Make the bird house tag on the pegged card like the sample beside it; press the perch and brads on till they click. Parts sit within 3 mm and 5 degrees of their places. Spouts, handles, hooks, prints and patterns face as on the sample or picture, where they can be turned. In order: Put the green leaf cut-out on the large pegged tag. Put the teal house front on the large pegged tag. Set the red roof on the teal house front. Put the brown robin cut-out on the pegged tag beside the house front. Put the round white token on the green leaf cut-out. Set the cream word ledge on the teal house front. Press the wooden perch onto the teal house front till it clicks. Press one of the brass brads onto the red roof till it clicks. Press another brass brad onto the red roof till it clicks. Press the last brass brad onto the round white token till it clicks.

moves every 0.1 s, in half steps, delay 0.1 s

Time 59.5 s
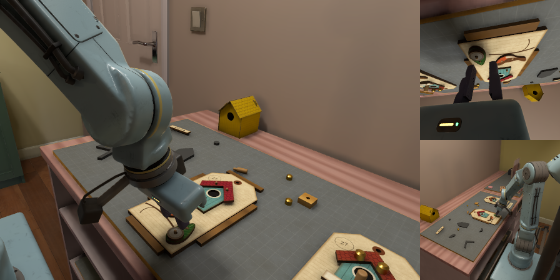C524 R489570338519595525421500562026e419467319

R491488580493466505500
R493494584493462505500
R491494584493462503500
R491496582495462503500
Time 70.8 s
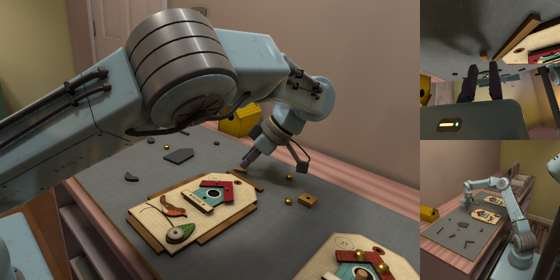C524 R524575384449585514472499404022e494514321

R500500500
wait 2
R500506500500504498500
R502514500502508498500
R502518500502506498500
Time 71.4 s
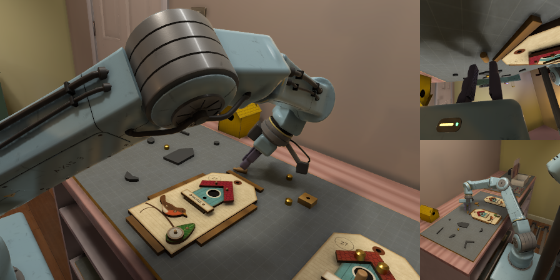C524 R524576384450585516469500405022e494514320

R500520500
hold
R500504500
hold
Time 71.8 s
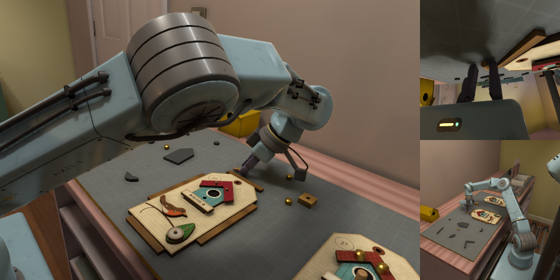C524 R524579384451585517468500405022e494514319

hold
hold
R500500500500500500478
hold
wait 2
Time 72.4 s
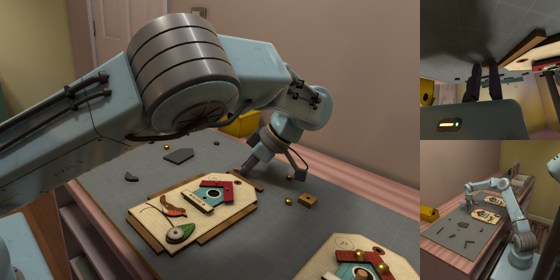C524 R524579384451585517468500405011e494514319

hold
hold
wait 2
R500488500
R500476498498502498500
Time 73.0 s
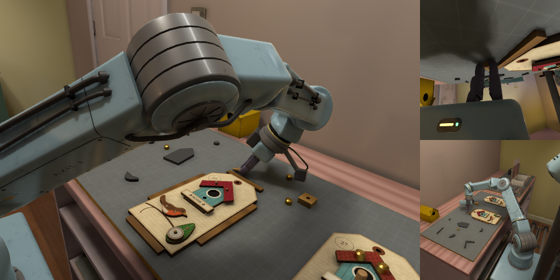C524 R524579384451585517468500405010e494514319

R497464495498508491500
R494460491495514485500
R490466488492518478500
R490480486488520475500e456448484
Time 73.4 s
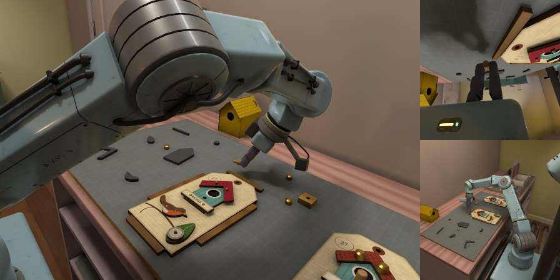C524 R524571382459590517461500408010e487505317

R489490484486522475500
R489494484486522475500
R489494484486522475500
R489496482484522477500
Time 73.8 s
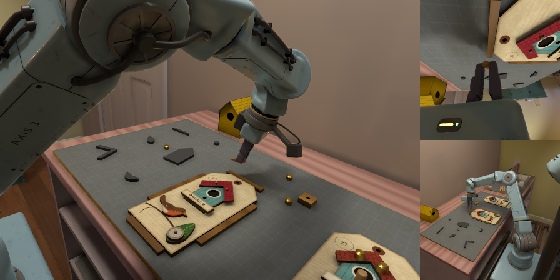C524 R521569379480597513446500416010e477494316

R489498482484522479500
R489498484482522478500
R489496482480522478500
R487496481480522478500
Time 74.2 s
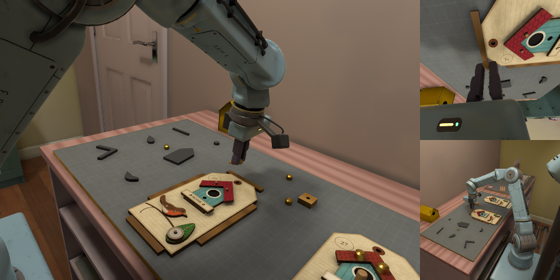C524 R519568375498600502433500426010e467486320

R487496481479522480500
R487496481479522482500
R487498481477522482500
R486498479477522484500
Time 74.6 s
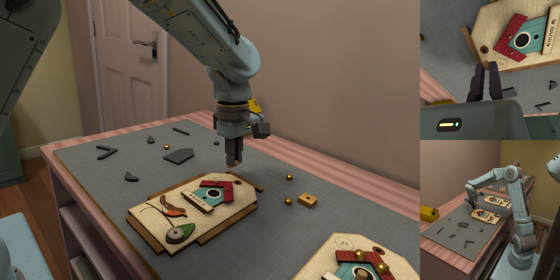C524 R516568371511598485421500439010e459481326

R487498481475522483500
R488496479474522485500
R483496481474522487500
R484498479474522487500
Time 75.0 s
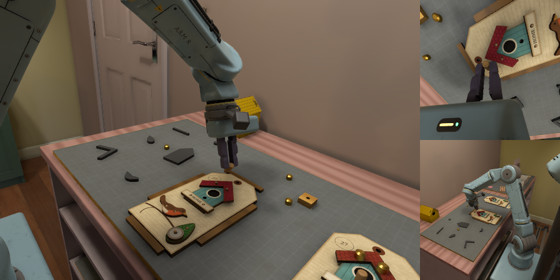C524 R513567366519592465412500453010e456480332

R483498481474522489500
R483498481473522491500
R483498481473522491500
R483496481471522491500
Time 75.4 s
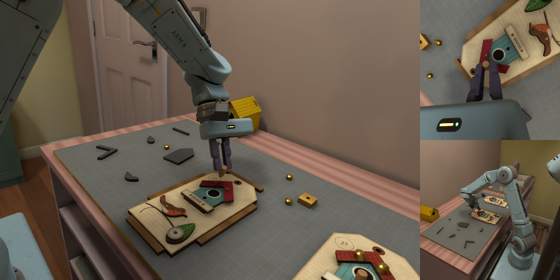C524 R509566362518581445405500469010e456481339

R481496480471522493500
R481498482472522495500
R481498482472522497500
R483500483472522497500e522520526
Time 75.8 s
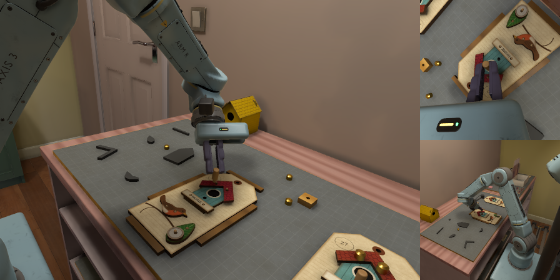C524 R505566358511567426401500485010e458484345

R484508485474518497500
R486518487480514500500
R491522492488510500500
R499520496
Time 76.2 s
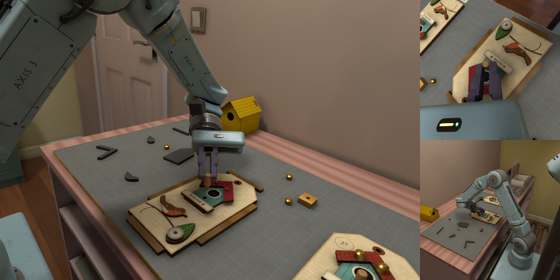C524 R502569355501552415400500499010e463488350

R500512500
hold
hold
hold
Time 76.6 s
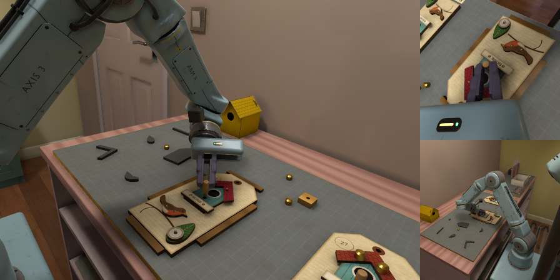C524 R502570355501552415400500499010e464489351

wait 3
R500502500
R500506500500502500500
R500510500
R500510500
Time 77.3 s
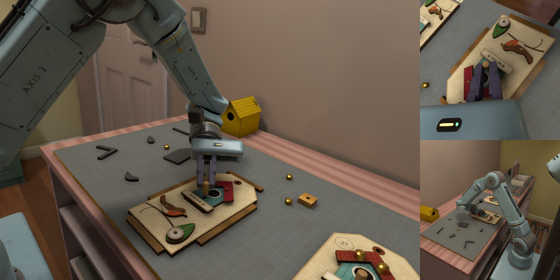C524 R502571355500552415400500500010e464490351

R500510500502500500500
R500510502
R500508500
hold
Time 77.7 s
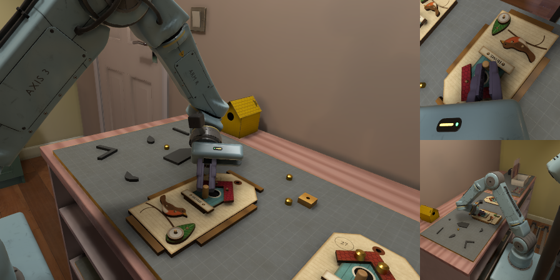C524 R502573355500553415400500500010e465491351

hold
R500504500
R500508500
hold
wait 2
